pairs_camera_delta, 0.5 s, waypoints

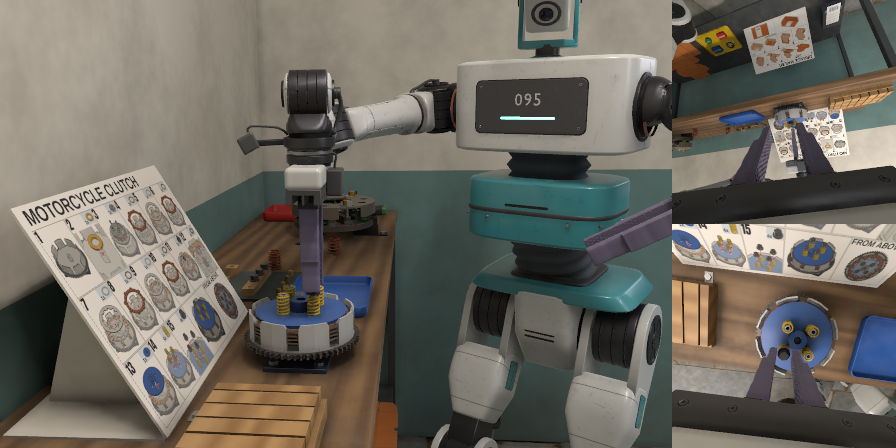R -33 79 893, 2 98 21, 11 -21 97, 24. L 334 32 807, -82 45 36, -30 20 -93, 40. Base. Camera 1196, -2 -98 -20

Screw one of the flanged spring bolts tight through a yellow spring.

R: position x=+0 y=+0 z=+0 rotation rx=-1.3 ry=-64.5 rz=-13.8 | base forward=+0 left=+0 turn_left=+0.0
